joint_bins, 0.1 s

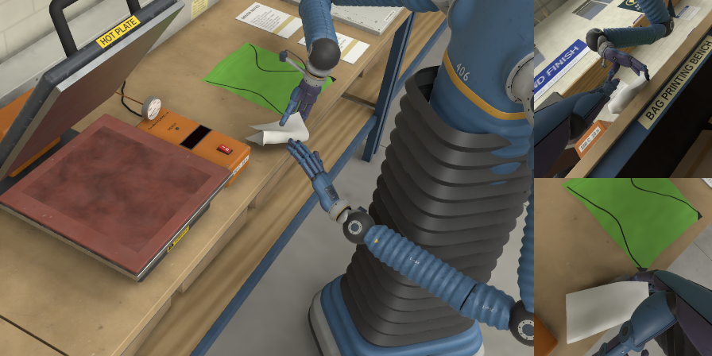R joints 39 59 -60 142 -129 97 23, 461 -207 921, 55 43 -71, -39 -62 -68, 116, tips 15 -27 139, 23 111 142, 6 111 142, -10 112 137. L joints 2 32 -49 116 -18 9 31, 453 -87 804, 52 -71 -47, -13 48 -87, 31, tips 62 -120 84, 27 -161 111, 4 -172 117, -18 -163 112. Torso joints 458. Camera 1073 1242 2157, -27 -68 -68, -95 28 11

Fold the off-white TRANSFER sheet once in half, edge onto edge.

128 129 129 126 129 127 126 255 128 128 128 128 128 128 128 128 128 128 128 128 128 128 128 128 128 128 128 68 128 128 128 128 128 128 128 128 128 128 128 128 128
